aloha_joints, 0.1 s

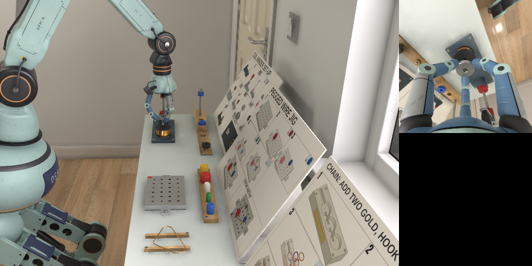R joints -19 13 115 -6 42 -99, 382 131 844, 0 0 -100, -51 86 0, 29, tips 0 -23 146, 20 11 146, -19 11 146. Torso joints 156. Base. Camera 422 -1190 1357, 6 91 -40, 100 -6 2
[-0.323, 0.225, 2.010, -0.098, 0.726, -1.720, 0.20, 0.000, -0.023, 0.146, 0.020, 0.011, 0.146, -0.019, 0.011, 0.146, 0.156, 0.000, 0.000, 0.000]

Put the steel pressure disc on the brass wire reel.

[-0.320, 0.233, 2.012, -0.098, 0.716, -1.722, 0.10, 0.000, -0.012, 0.142, 0.005, 0.002, 0.139, -0.005, 0.002, 0.139, 0.156, 0.000, 0.000, 0.000]
